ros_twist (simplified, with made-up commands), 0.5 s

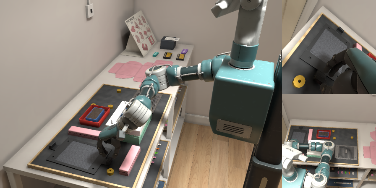R 439 179 58, 0 0 -100, 100 8 0, 23, tips 15 28 125, 23 66 125, 6 66 126, -10 40 66, -21 39 60. Base. Camera 20 855 743, 35 -81 -48, -91 -41 2

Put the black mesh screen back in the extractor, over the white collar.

twist: {linear: {x: 0.001, y: 0.003, z: -0.042}, angular: {x: 0.00, y: 0.00, z: -0.02}}
gripper: {position: 0.018}
thumb: {thumb_x: 0.000, thumb_y: 0.008, thumb_z: 0.000}
index: {index_x: 0.000, index_y: -0.002, index_z: 0.000}
middle: {middle_x: 0.000, middle_y: -0.005, middle_z: -0.002}
ring: {ring_x: 0.000, ring_y: 0.000, ring_z: 0.000}
little: {little_x: 0.000, little_y: 0.000, little_z: 0.000}
cmd_vel: {linear: {x: 0.000, y: 0.000}, angular: {z: 0.000}}
